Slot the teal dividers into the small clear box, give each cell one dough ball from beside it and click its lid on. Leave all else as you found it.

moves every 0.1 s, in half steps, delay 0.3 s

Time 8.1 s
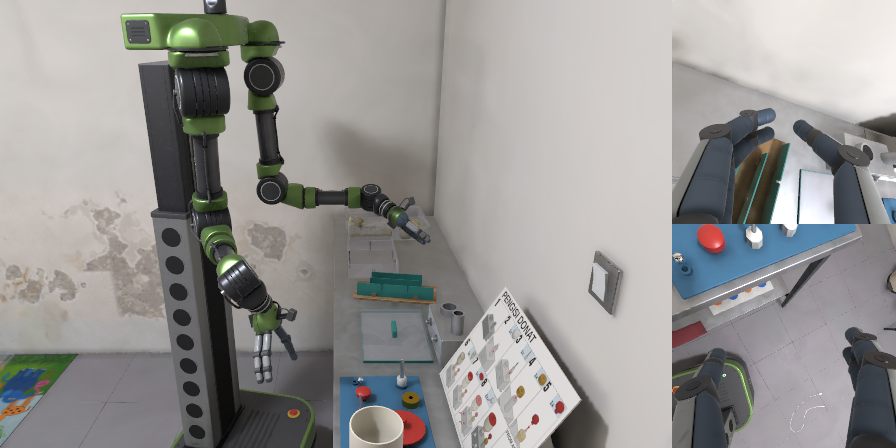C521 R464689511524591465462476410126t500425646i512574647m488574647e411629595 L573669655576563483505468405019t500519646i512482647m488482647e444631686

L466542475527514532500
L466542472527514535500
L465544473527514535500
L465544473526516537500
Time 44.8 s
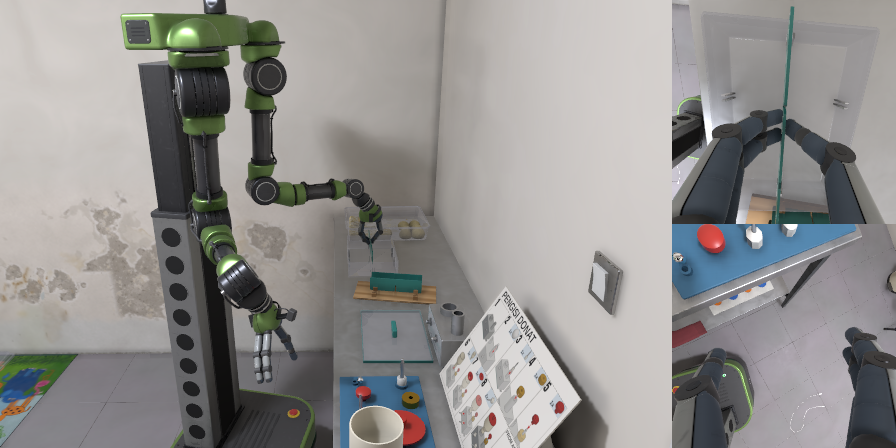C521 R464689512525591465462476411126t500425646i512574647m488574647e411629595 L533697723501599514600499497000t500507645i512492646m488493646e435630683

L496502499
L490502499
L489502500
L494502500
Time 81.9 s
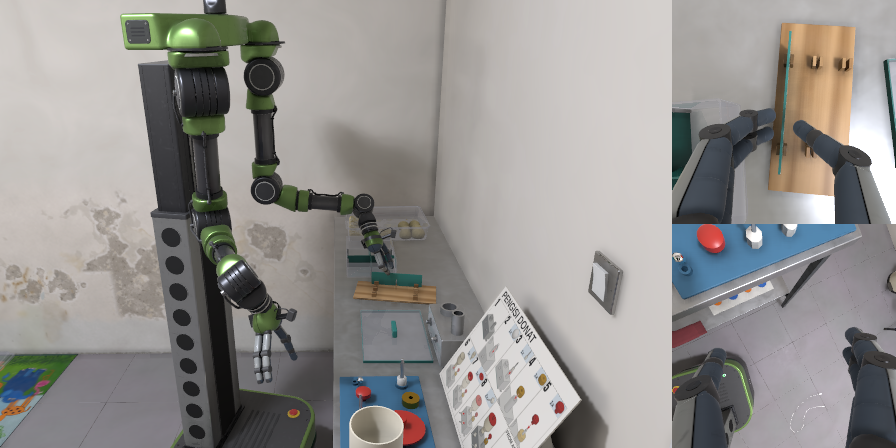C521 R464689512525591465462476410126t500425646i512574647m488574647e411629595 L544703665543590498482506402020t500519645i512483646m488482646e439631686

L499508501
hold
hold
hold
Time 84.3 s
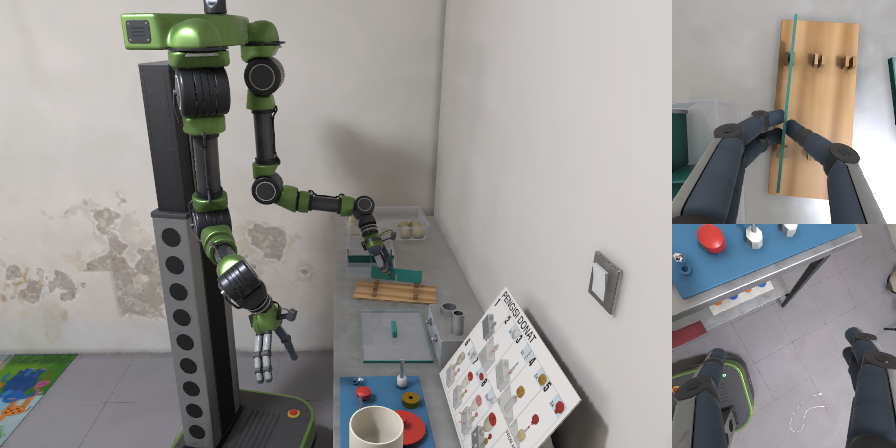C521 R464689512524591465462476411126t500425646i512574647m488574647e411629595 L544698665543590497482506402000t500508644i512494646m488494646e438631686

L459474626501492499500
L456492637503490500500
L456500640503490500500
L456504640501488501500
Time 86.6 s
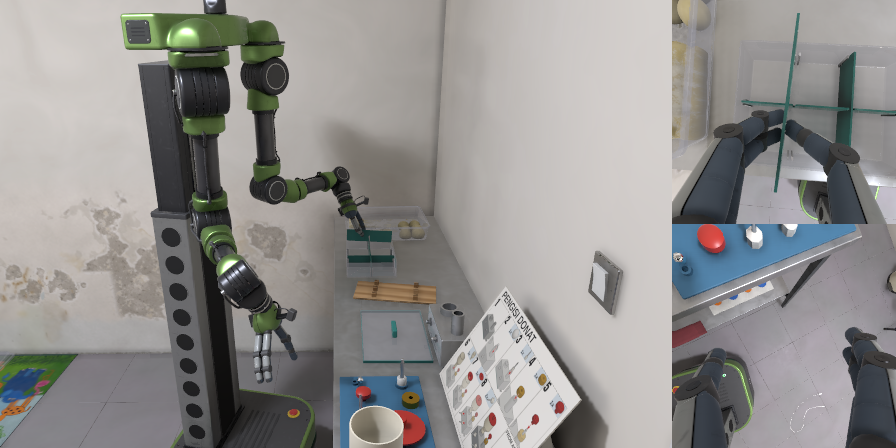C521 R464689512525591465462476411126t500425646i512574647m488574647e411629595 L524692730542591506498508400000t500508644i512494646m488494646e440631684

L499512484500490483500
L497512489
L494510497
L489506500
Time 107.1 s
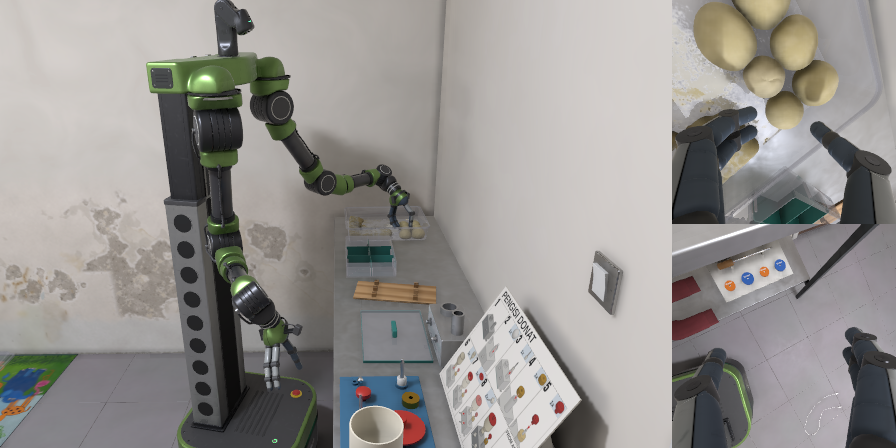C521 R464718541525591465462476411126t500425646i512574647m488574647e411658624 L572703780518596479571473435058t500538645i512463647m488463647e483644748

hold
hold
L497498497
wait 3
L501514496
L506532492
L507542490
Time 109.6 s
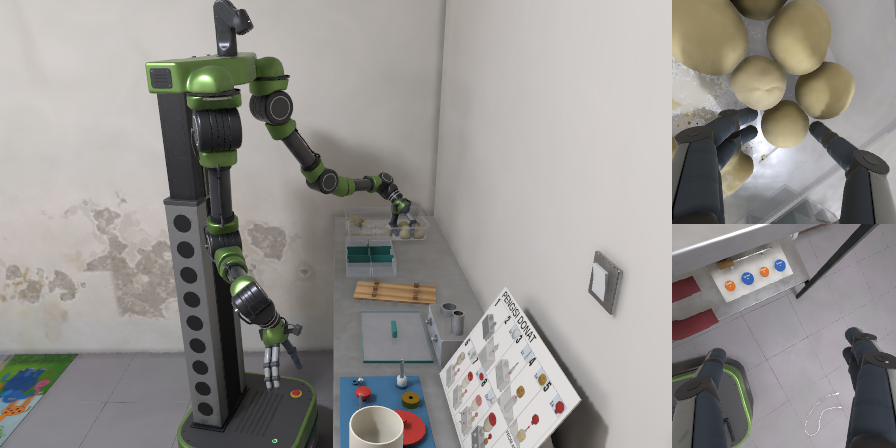C521 R464718541525591465462476411126t500425646i512574647m488574647e411658624 L574711778518596480571473435057t500537646i512464646m488463647e485643748

L490470504t500499500i500501500m500501500
L494482503t500498500
L496488501t500498500
hold
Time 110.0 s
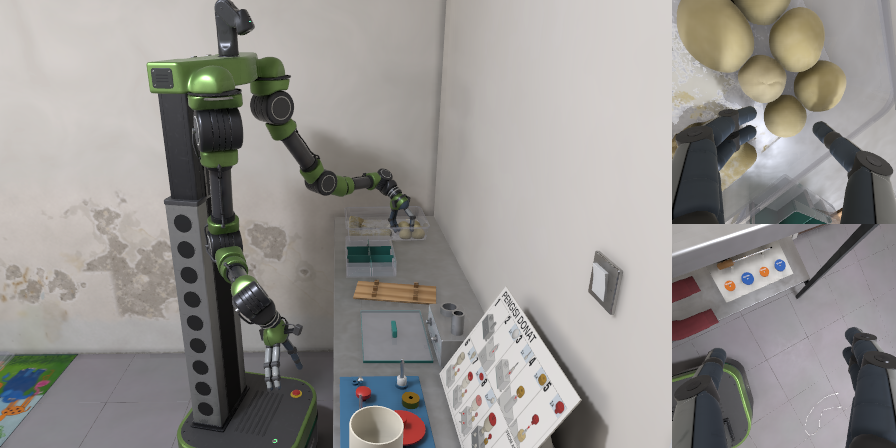C521 R464718541524591465462476411126t500425646i512574647m488574647e411658624 L572706779518596480571473435062t500541646i512462647m488462646e483644748

L497494500
hold
hold
hold
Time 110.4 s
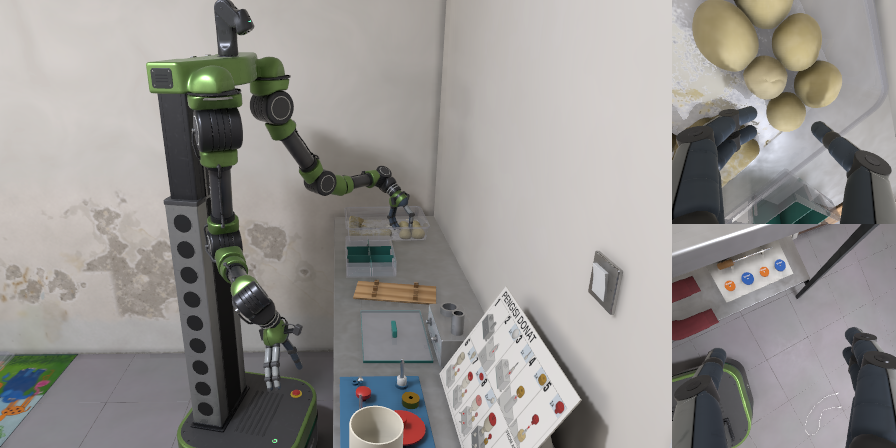C521 R465718541524591465462476411126t500425646i512574647m488574647e411658624 L572704780518596480571473435059t500539646i512463647m488462646e483644748

L500492523503494500500
L503486548506488500500
L503486579510482499500
L503490593511478500500
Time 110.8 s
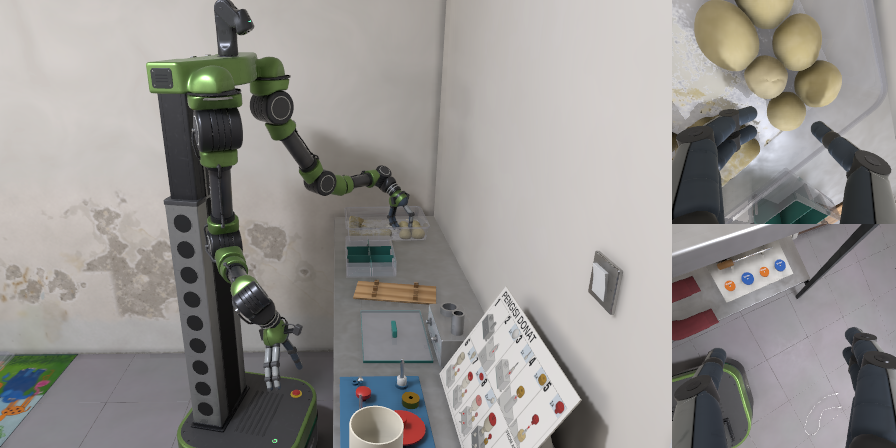C521 R464718541524591465462476411126t500425646i512574647m488574647e411658624 L572704780518596480571473435059t500539646i512463647m488462646e483644748

L503500591511480500500
L503504576510482499500
L500508551507488499500
L499506533504492499500
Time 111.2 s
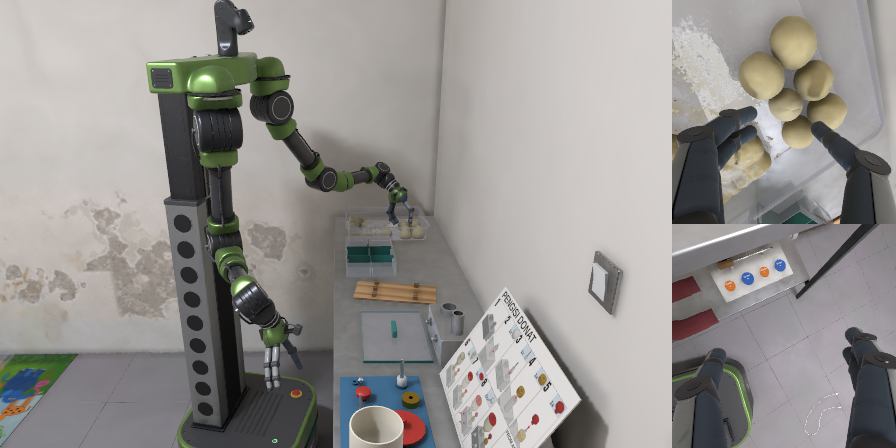C521 R464718541525591465462476411126t500425646i512574647m488574647e411658624 L573702795520597487578476442059t500539646i512463647m488462646e485640754

L499502518
L499498510503496500500
L499498504
hold
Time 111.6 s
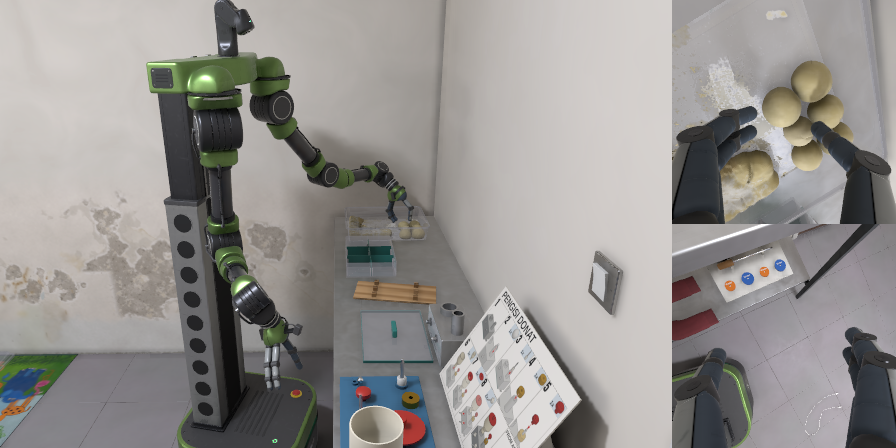C521 R464718541524591465462476411126t500425646i512574647m488574647e411658624 L573704802521597491581477446059t500539646i512463647m488462646e486637757

hold
hold
L492480500
L487464501
L484454501
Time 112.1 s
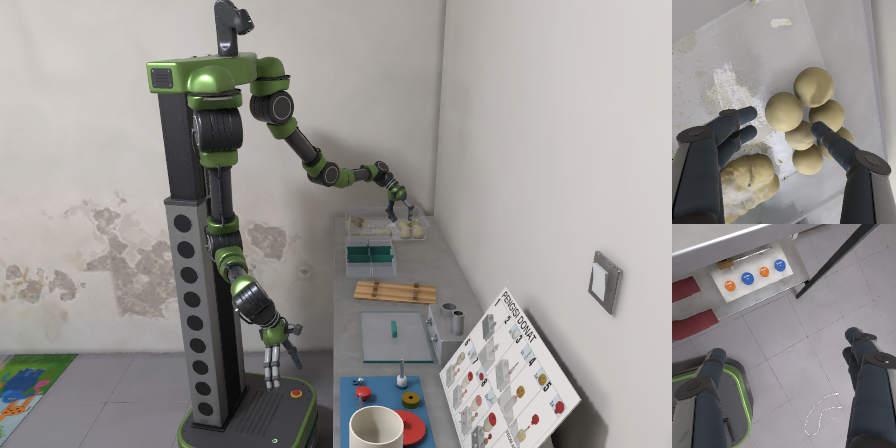C521 R464718541524591465462476411126t500425646i512574647m488574647e411658624 L573704803521597492582478447059t500539646i512463647m488462646e486637757

L486456500
L489466500
L492476500
L494484500
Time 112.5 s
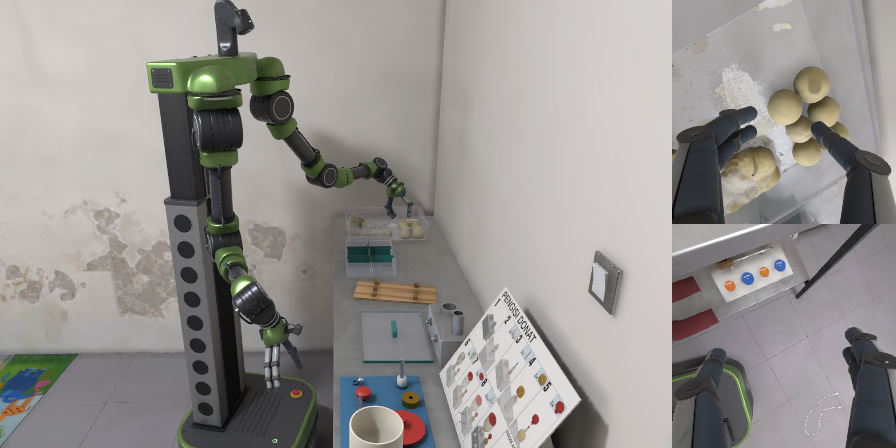C521 R464718541524591465462476411126t500425646i512574647m488574647e411658624 L571698803521597492582478447059t500539646i512463647m488462646e484639756

hold
L497494500
hold
hold
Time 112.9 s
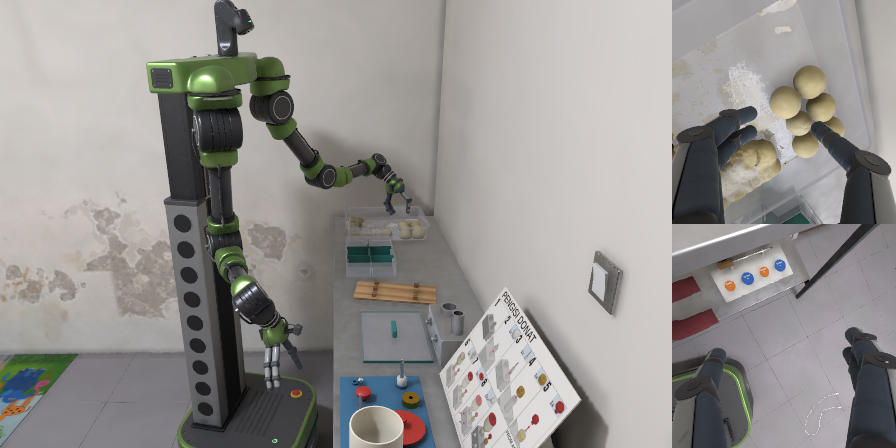C521 R465718541524591465462476411126t500425646i512574647m488574647e411658624 L571695803521597492582478447059t500539646i512463647m488462646e484640756

hold
L500498472499506499500
L503502443496512499500
L504510411494518500500
L504520400492522500500
L504528405492522500500
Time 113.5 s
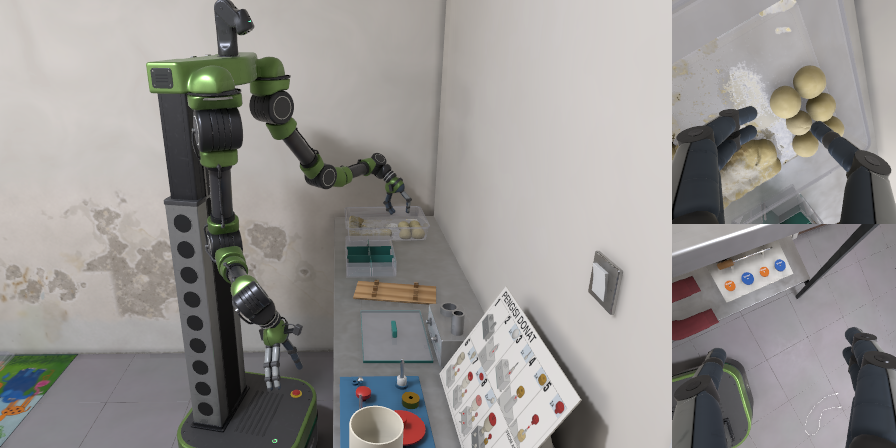C521 R464718541524591465462476411126t500425646i512574647m488574647e411658624 L571695802521597491581478446059t500539646i512463647m488462646e483641754

L504530419493518499500
L503524443496514499500
L500516463
L499510479497506500500
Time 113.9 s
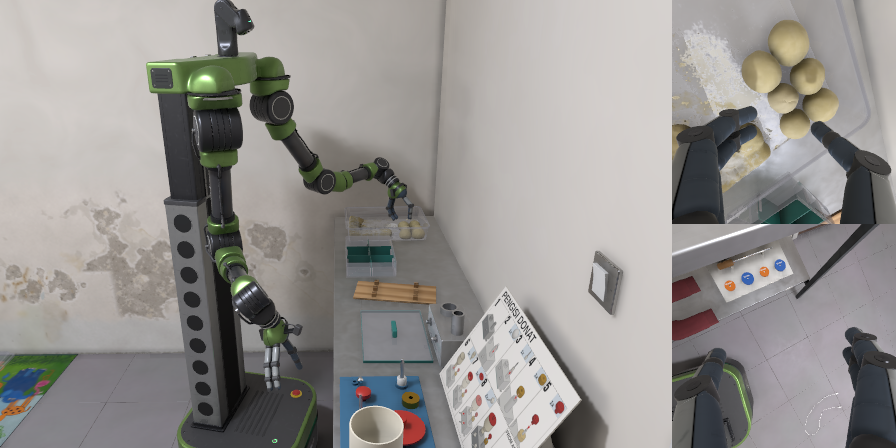C521 R464718541524591465462476411126t500425646i512574647m488574647e411658624 L572699786520597485574475437059t500539646i512463647m488462646e482644749

L499506487
hold
L499498496
hold
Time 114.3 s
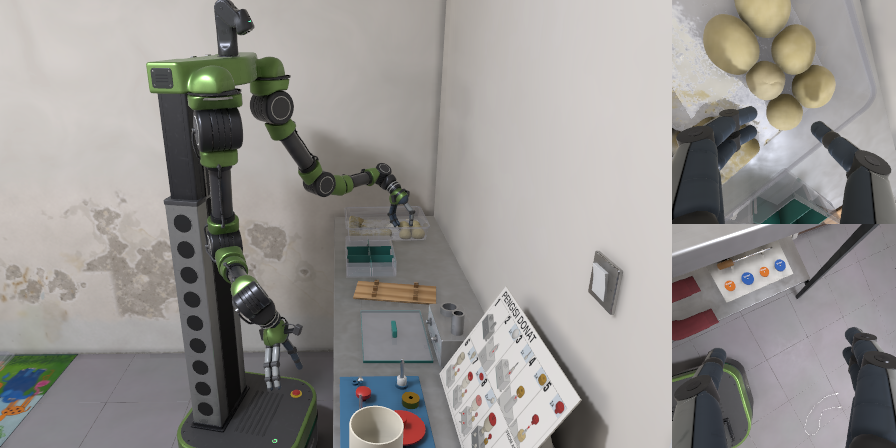C521 R464718541524591465462476411126t500425646i512574647m488574647e411658624 L572702780519597482570474434059t500539646i512463647m488462646e482644747

hold
hold
L500516497t500499500i500501499
L503534494t500496499i500504499m500503500
L504544493t500499500i500501500m500501500
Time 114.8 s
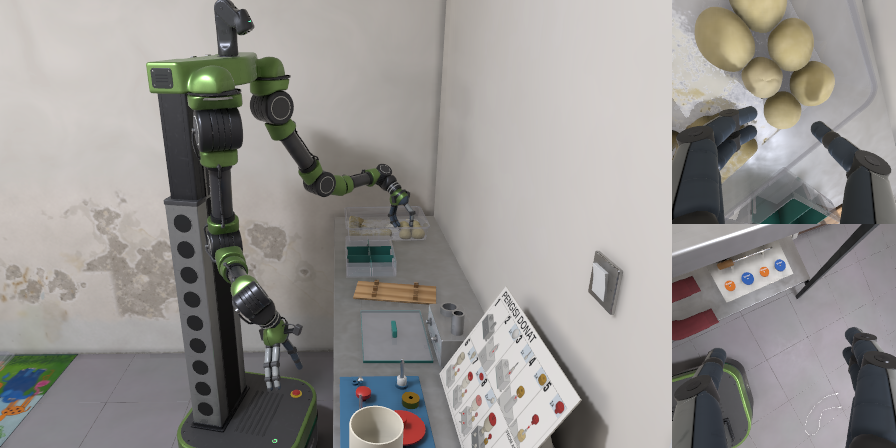C521 R464718541524591465462476411126t500425646i512574647m488574647e411658624 L572702779519596482570474434059t500539646i512463647m488462646e482644747

L504540493t500496500i500503500m500503500
L503530494t500501500i500499500m500501500
L503520494t500501500
L501510496t500501500m500499500
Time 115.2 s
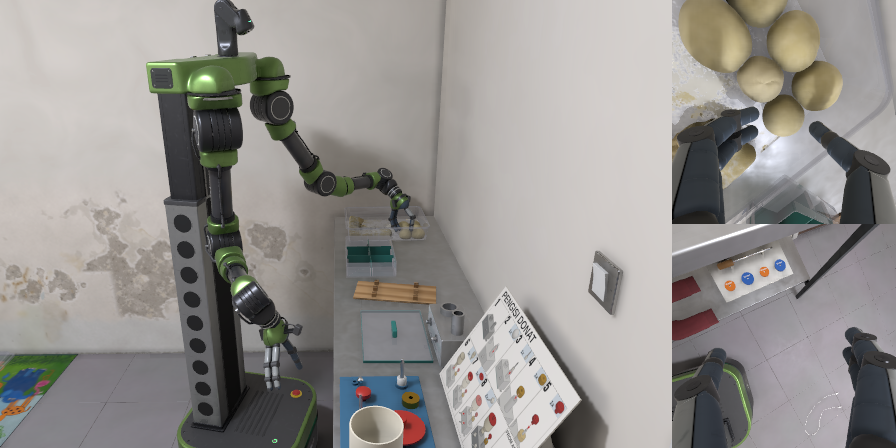C521 R464718541524591465462476411126t500425646i512574647m488574647e411658624 L573708778519596482570474434055t500537645i512465647m488464647e484644747

L500506497
hold
Lt500501500
hold
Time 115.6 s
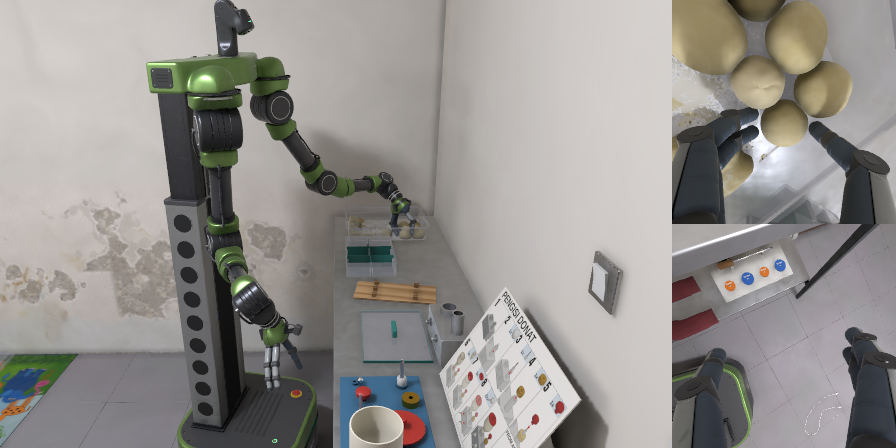C521 R464718541525591465462476411126t500425646i512574647m488574647e411658624 L574711778519596482570474434055t500536645i512464646m488464647e484643748

hold
Lt500495500i500505500m500505500
hold
Lt500495500i500505500m500505500
Lt500495500i500505500m500505500
Li500505500m500505500
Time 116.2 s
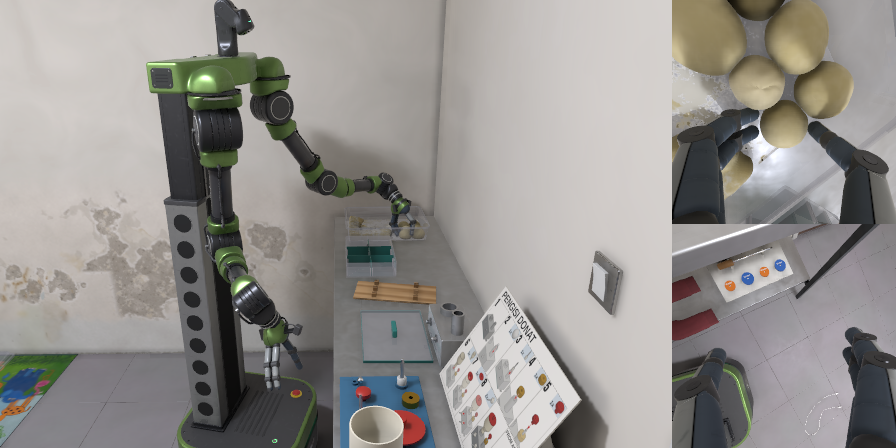C521 R464718541524591465462476411126t500425646i512574647m488574647e411658624 L574712778519596482570474434049t500533645i512467647m488467647e485643748

Lt500498500i500501500m500501500
Lt500495499i500504499m500504499
Lt500491498i500507499m500507499
L499492499t500490498
L499480499i500507499m500507499
L499462499t500493499i500506499m500506499
L499442499t500495499i500505499m500505499
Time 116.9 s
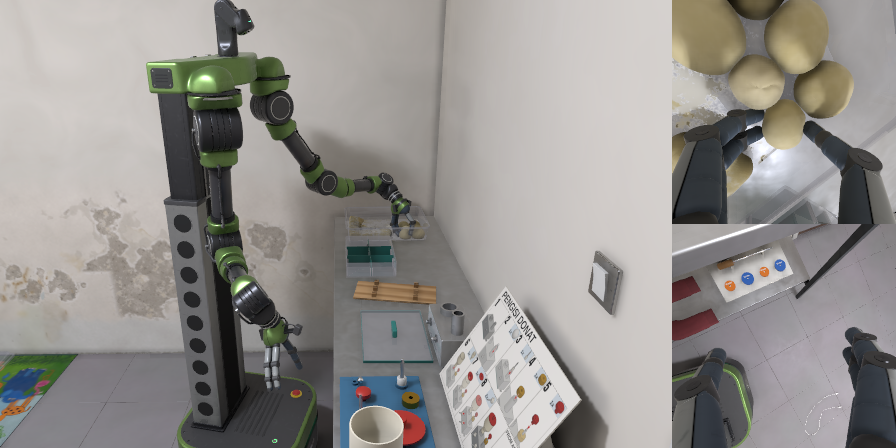C521 R464718541524591465462476411126t500425646i512574647m488574647e411658624 L574711778519596482570474434038t500527645i512472646m488473646e484643748

L496436499t500497499i500504499m500503499
L496440499t500498500i500503500m500503500
L496454499t500499500i500502500m500502500
L499468499
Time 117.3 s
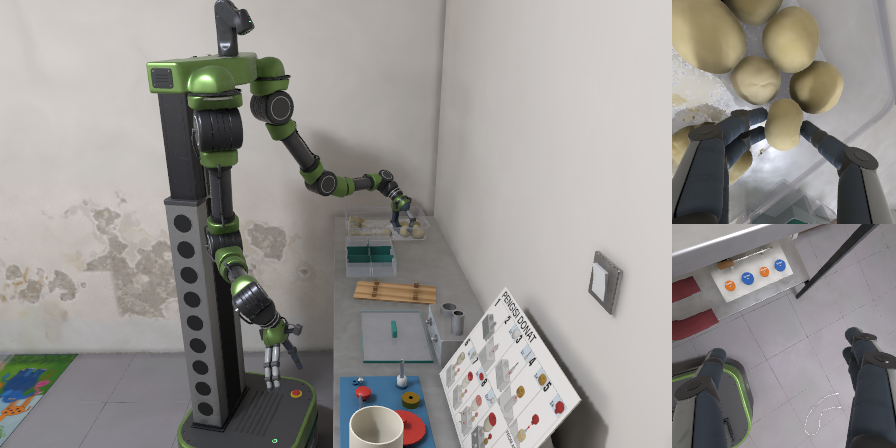C521 R465718541524591465462476411126t500425646i512574647m488574647e411658624 L574705778519596482570474434033t500524645i512474646m488475646e483644747

L499478499t500499500i500501500m500501500
L499486499
L499490499
hold
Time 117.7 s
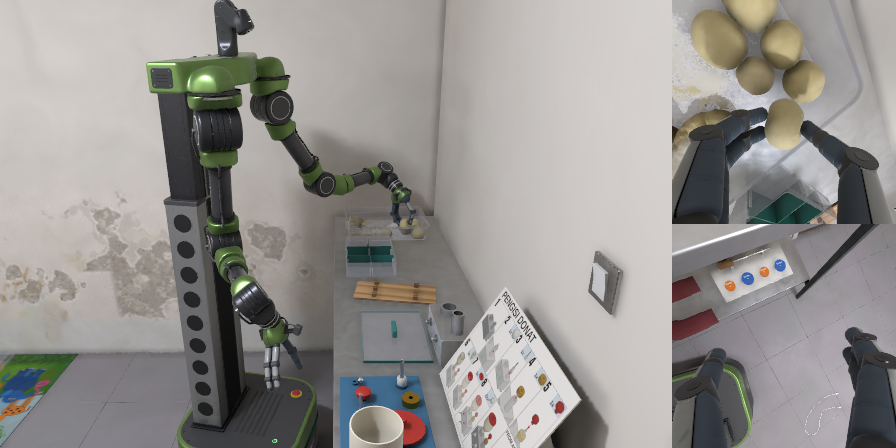C521 R464718541524591465462476411126t500425646i512574647m488574647e411658624 L574698778519597482570474434035t500526645i512474647m488474647e483645746

hold
L492472492501500499500t500499500
L486450480503498497500
L474434460514494491500
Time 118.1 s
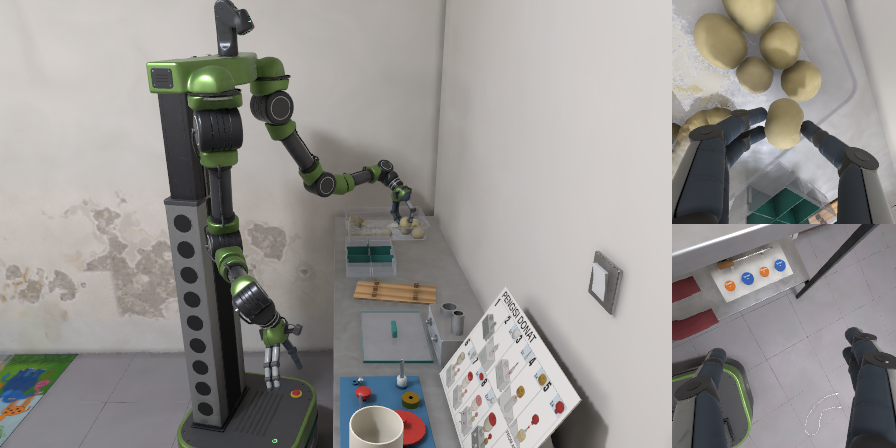C521 R464718541524591465462476411126t500425646i512574647m488574647e411658624 L574697778519597482570474434035t500526646i512474647m488474647e483645746

L463436441523492486500
L452452424530488482500
L446468415530488479500
L442482403525488480500
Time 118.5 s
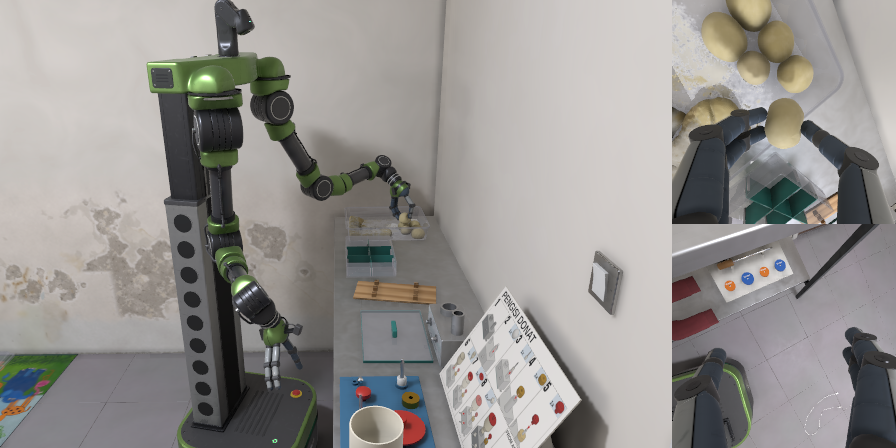C521 R465718541524591465462476411126t500425646i512574647m488574647e411658624 L571689773523597489571475434036t500527646i512474647m488474647e477650740

L438490393520490483500
L436494383511494489500
L435496378503496492500
L435496378496498496500
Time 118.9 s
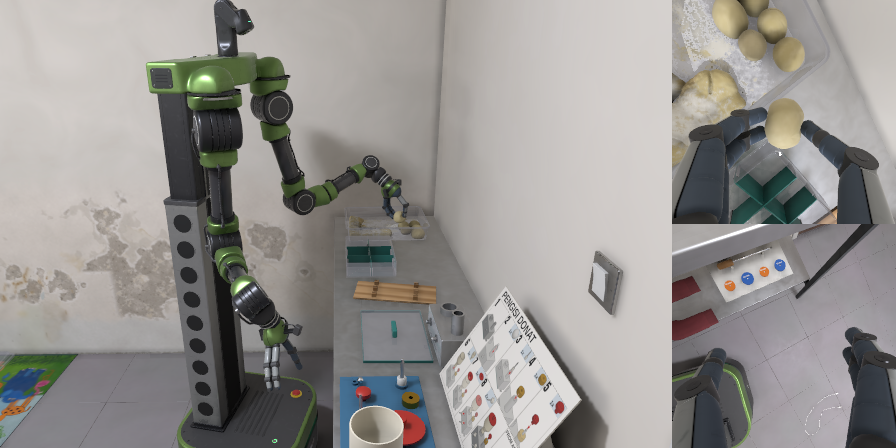C521 R464718541524591465462476411126t500425646i512574647m488574647e411658624 L562684758534594506573478435036t500527646i512474647m488474647e458658724

L436498380492498500500
L436498380490500504500
L435500381490502507500
L433502383489504511500
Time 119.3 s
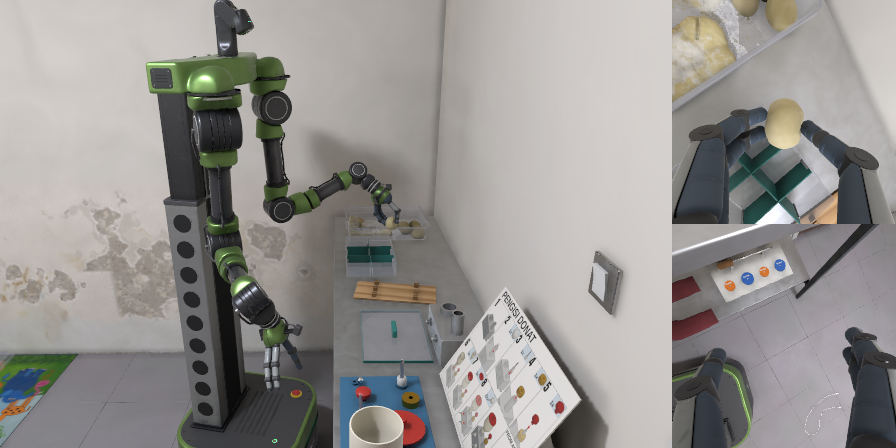C521 R464718541524591465462476411126t500425646i512574647m488574647e411658624 L552684738537593507574476437036t500527646i512474647m488474647e441659714

L431502386490504516500
L428504388492506525500
L422506394494506531500
L423508404494508537500
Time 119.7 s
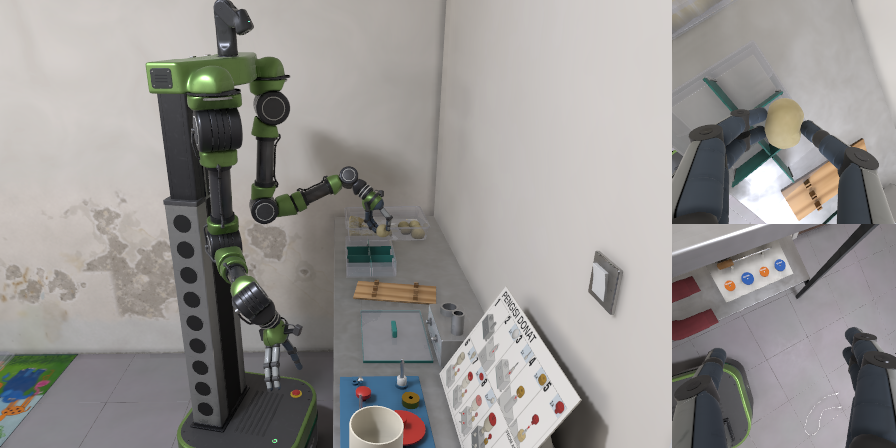C521 R464718541524591465462476411126t500425646i512574647m488574647e411658624 L541684717531595501574476437036t500527646i512474647m488474647e428658712

L428510414496508538500
L440518429496508535500
L455524446497508528500
L470528468499504518500
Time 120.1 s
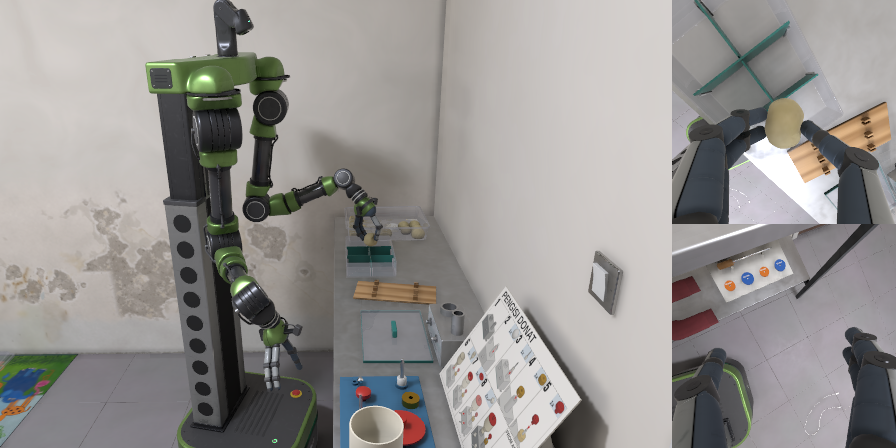C521 R464718541525591465462476411126t500425646i512574647m488574647e411658624 L528686700513599498575489435036t500527646i512474647m488474647e425658716

L484526484499502510500
L493520496
L497512500
hold
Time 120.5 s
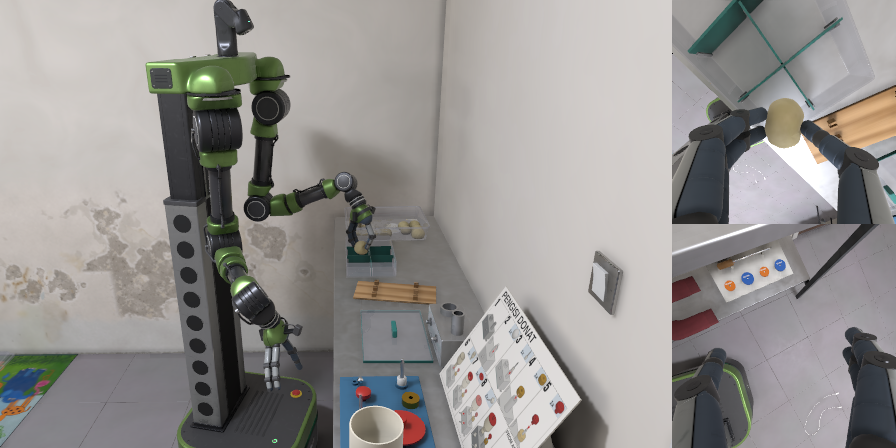C521 R464718541524591465462476411126t500425646i512574647m488574647e411658624 L521690693500600497574498433036t500527646i512474647m488474647e426658717

hold
hold
hold
hold
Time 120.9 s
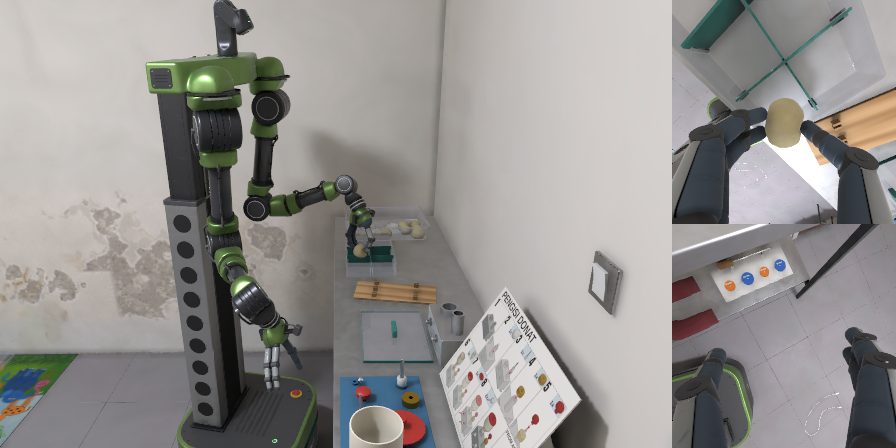C521 R464718541525591465462476411126t500425646i512574647m488574647e411658624 L521692693499600497574498433036t500527646i512474647m488474647e426658717

L499500501
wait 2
L500526503
L500552503
L499574501
L500576500
L500560500
L499542501
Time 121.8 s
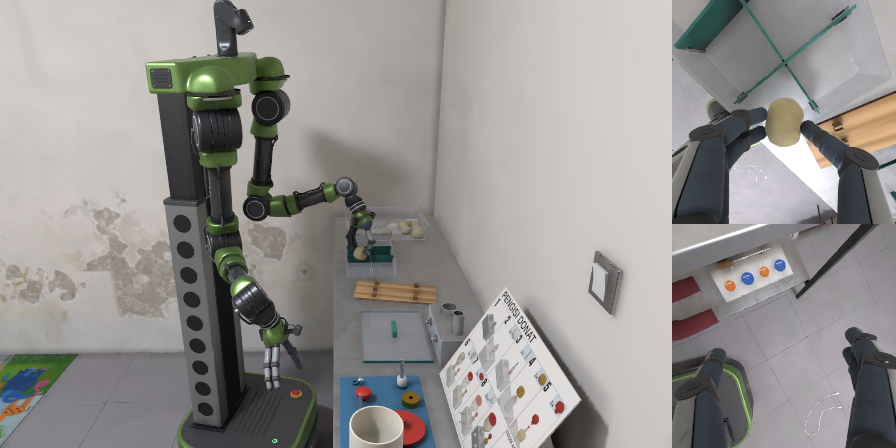C521 R464718541525591465462476411126t500425646i512574647m488574647e411658624 L521697693499600497574499433036t500527646i512474647m488474647e425658717

L499522501
L499512501
hold
L497502500
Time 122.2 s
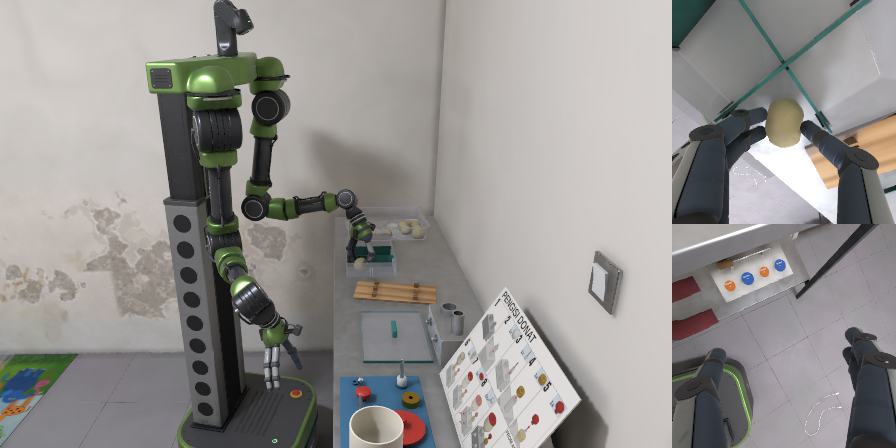C521 R464718541525591465462476411126t500425646i512574647m488574647e411658624 L522707693499600497574499433036t500527646i512474647m488474647e424657717

hold
hold
hold
L499492501
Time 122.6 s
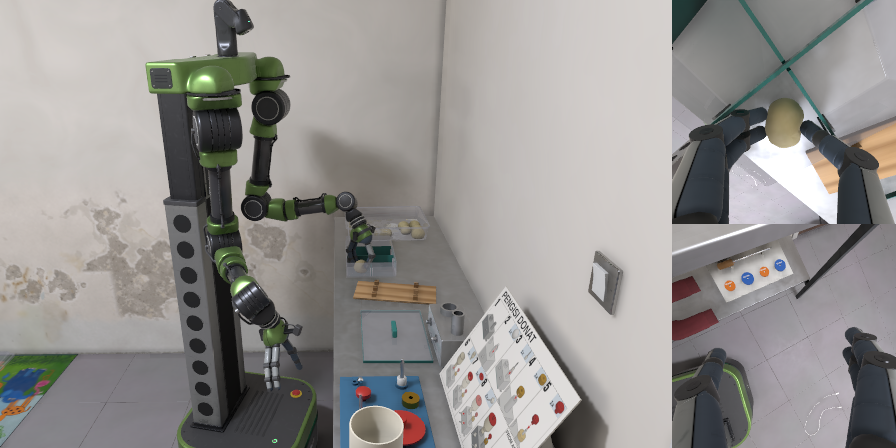C521 R464718541525591465462476411126t500425646i512574647m488574647e411658624 L522708693499600497574498433036t500527646i512474647m488474647e424657717

L499484501t500502500i500498500m500498500
L499470501t500508500i500493500m500493500
L500458500t500511500i500489500m500489500
L500442500t500509500
L500432503
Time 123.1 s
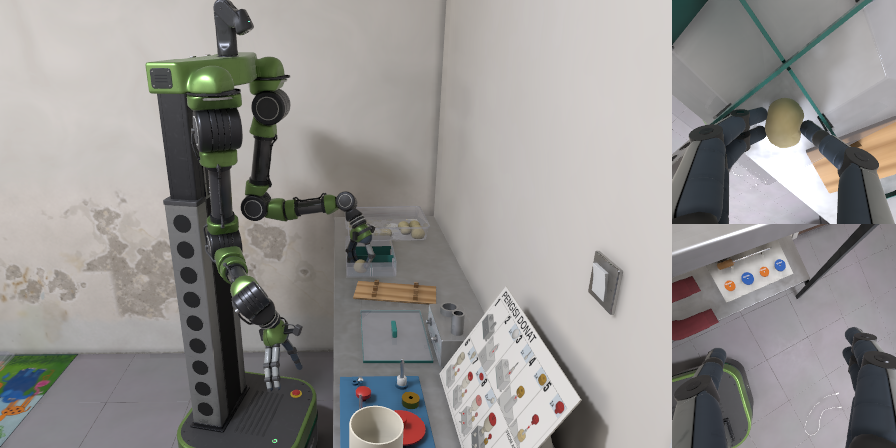C521 R464718541525591465462476411126t500425646i512574647m488574647e411658624 L521707693499600497574498433038t500528646i512473647m488473647e424657717

L511424517500498492500
L524424535501496484500
L544442558503494472500
L557466576503492466500
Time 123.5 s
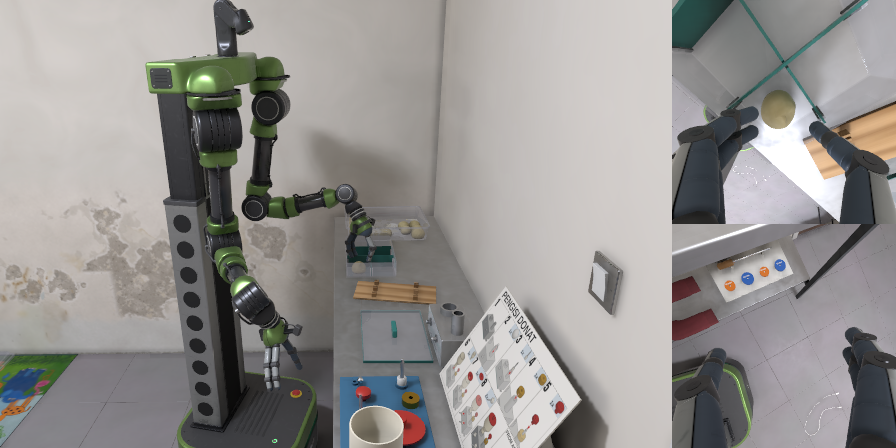C521 R464718541525591465462476411126t500425646i512574647m488574647e411658624 L522698694499600496574498433057t500538646i512463647m488463647e425658717

L564486595504490462500
L565492607506490463500
L560496616507492467500
L555496620508494475500
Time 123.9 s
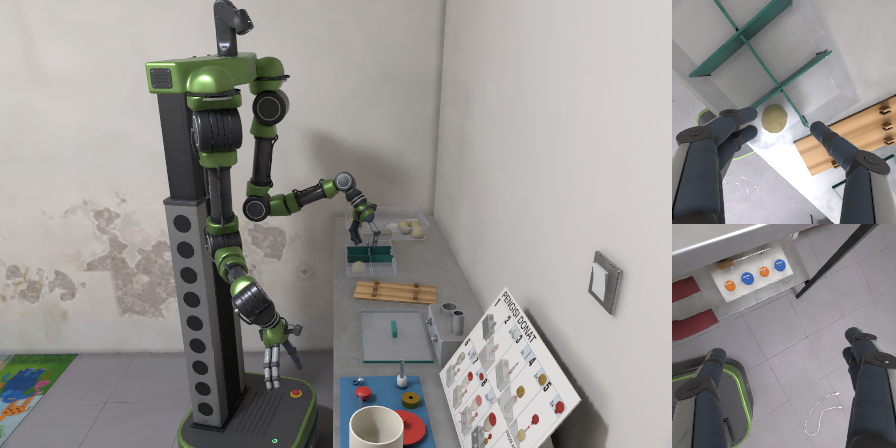C521 R464718541525591465462476410126t500425646i512574647m488574647e411658624 L530689703515599498575487435058t500538646i512463647m488463647e425658714

L550498626510494482500
L545498627511496489500
L541500629513496493500
L540498630513498496500
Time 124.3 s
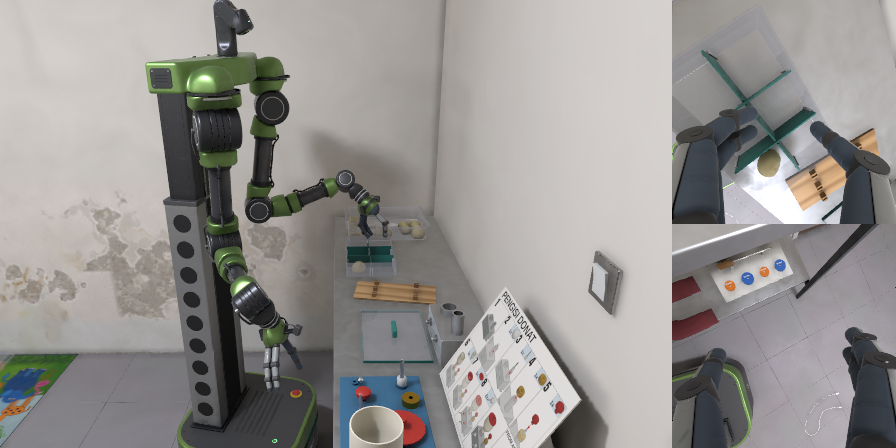C521 R464718541525591465462476410126t500425646i512574647m488574647e411658624 L540688722532595502575476438058t500538646i512463647m488463647e429658711

L537500630513498499500
L536500631513498499500
L537500630513500499500
L537502630513500499500
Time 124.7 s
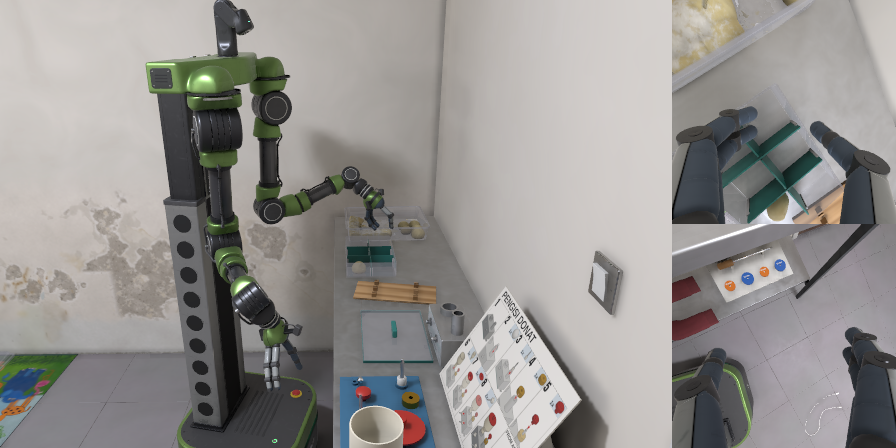C521 R464718541525591465462476410126t500425646i512574647m488574647e411658624 L548688744536593509575477438058t500538646i512463647m488463647e441659714

L540504627513502499500
L543506627516502499500
L545510624516506499500
L548514622514508497500
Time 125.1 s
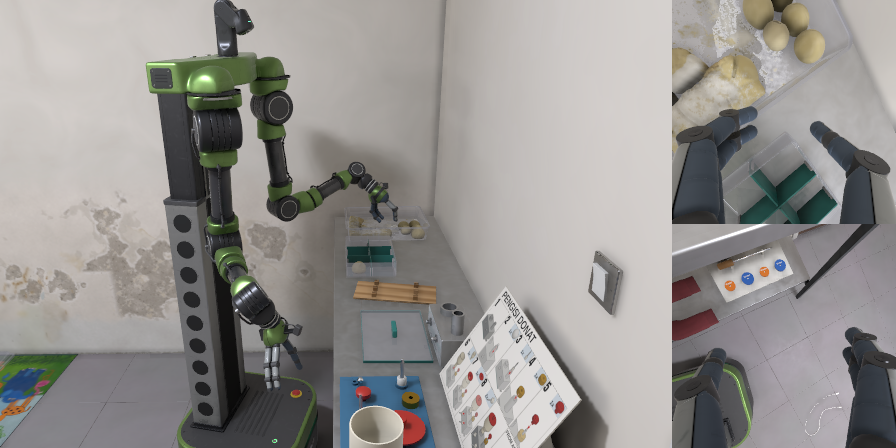C521 R464718541525591465462476410126t500425646i512574647m488574647e411658624 L554688766537592515575481436058t500538646i512463647m488463647e453659722

L550528609511508497500
L548542593508506497500
L541554566507504499500
L534554542
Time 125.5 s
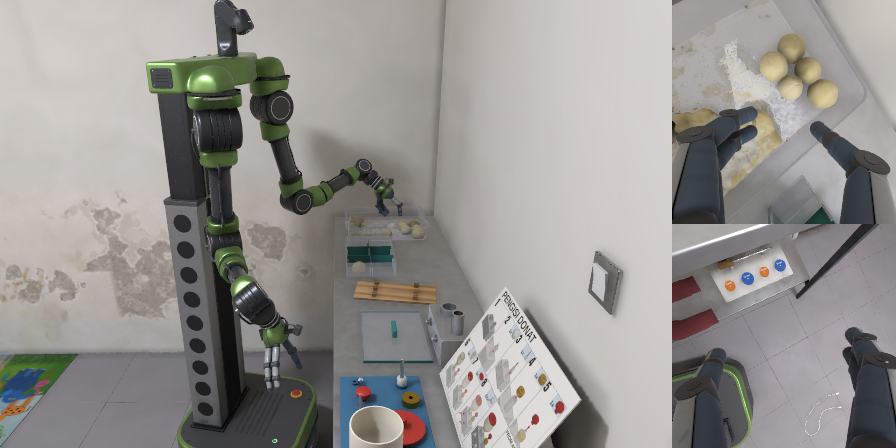C521 R465718541525591465462476411126t500425646i512574647m488574647e411658624 L563691787538590521572485432058t500538646i512463647m488463647e465655734

L524542521
L514528511
L507516504
L504508501
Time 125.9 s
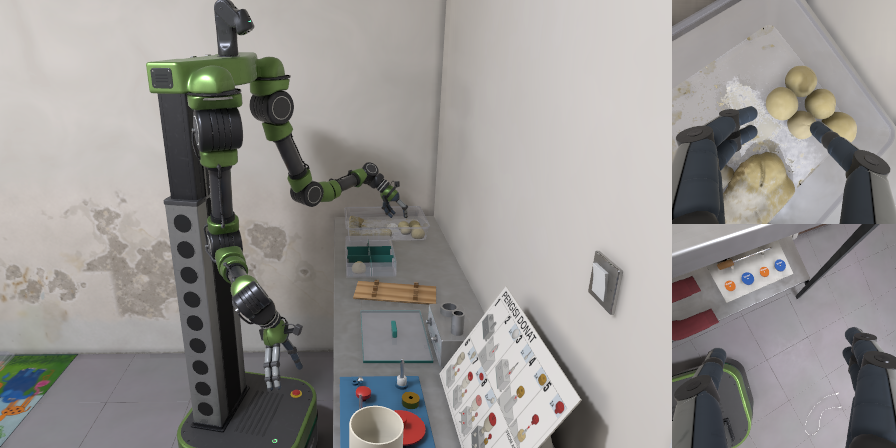C521 R465718541525591465462476411126t500425646i512574647m488574647e411658624 L570700798539589523570487430058t500538646i512463647m488463647e472651741

hold
L500500500
hold
hold
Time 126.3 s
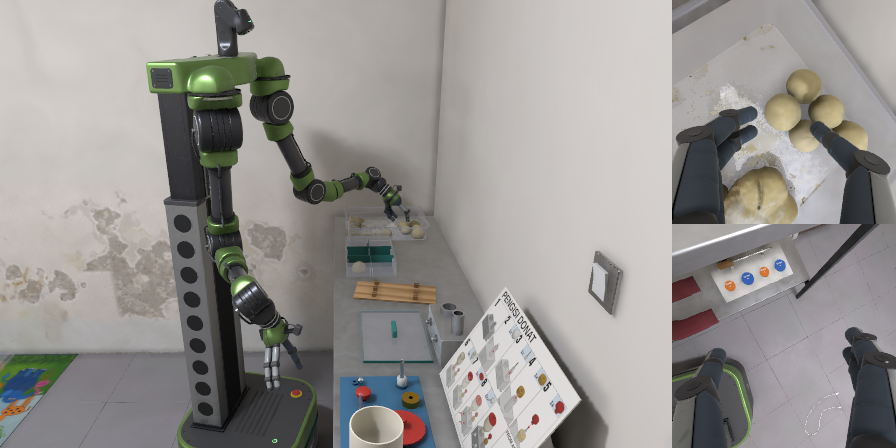C521 R464718541525591465462476411126t500425646i512574647m488574647e411658624 L572703800539589523570487430058t500538646i512463647m488463647e473650742

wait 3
L497498497
L496496496
hold
hold
L499498499
hold
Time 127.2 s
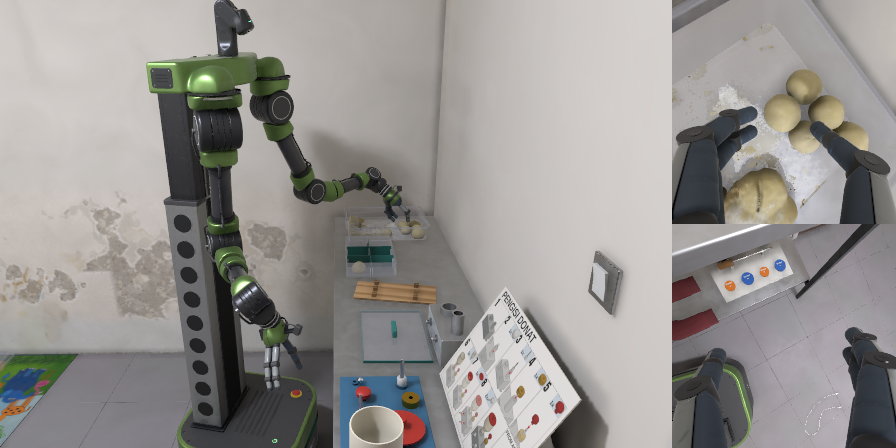C521 R464718541524591465462476411126t500425646i512574647m488574647e411658624 L572703799539589523570487430058t500538646i512463647m488463647e473650742

hold
L503514506
L506530511
L510540513
L510538513
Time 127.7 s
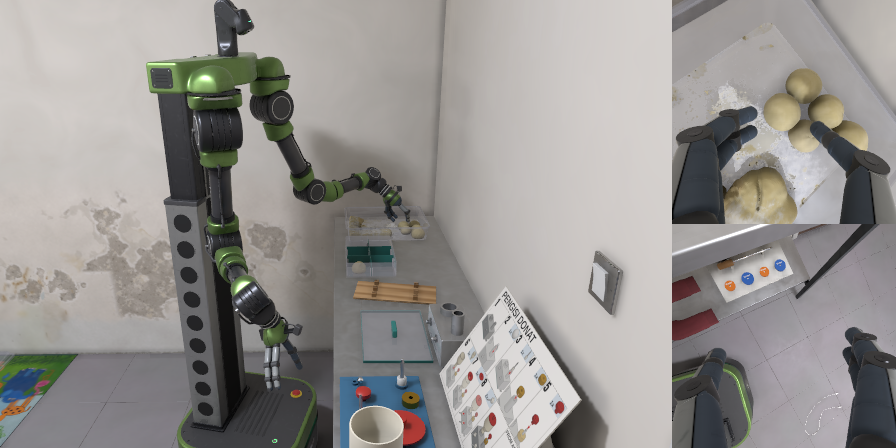C521 R464718541524591465462476411126t500425646i512574647m488574647e411658624 L572703800539589523570487430058t500538646i512463647m488463647e473650742

L508528508
L506518506
L504510501
hold
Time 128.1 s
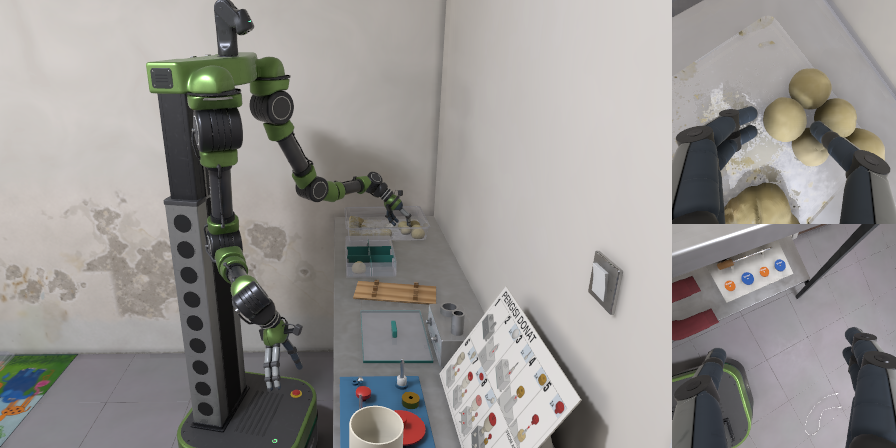C521 R465718541524591465462476411126t500425646i512574647m488574647e411658624 L574710802539589523570487430058t500538646i512463647m488463647e476648744

L500502500
hold
hold
Lt500496500i500504500m500504500
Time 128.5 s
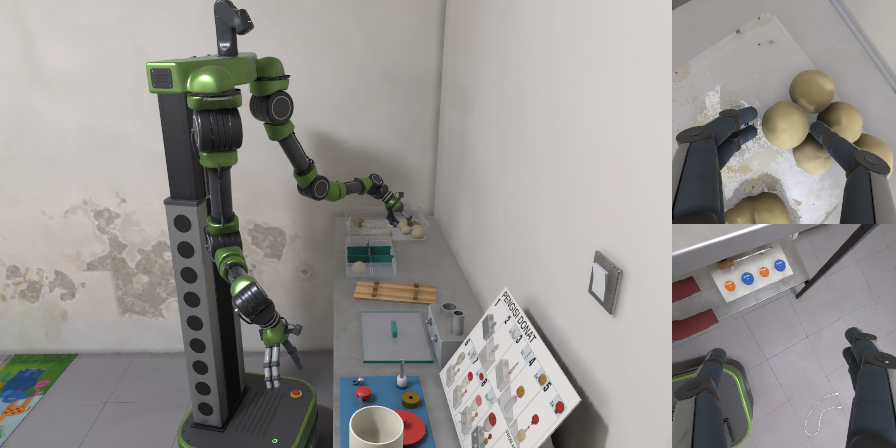C521 R464718541525591465462476411126t500425646i512574647m488574647e411658624 L574711802539589523570487430058t500538646i512463647m488463647e477648745

L499502499t500493500i500507500m500507500
Lt500496499i500503499m500503500
Lt500492498i500506499m500506499
Lt500490498i500507499m500508499
hold
L499498499t500493499i500507499m500507499
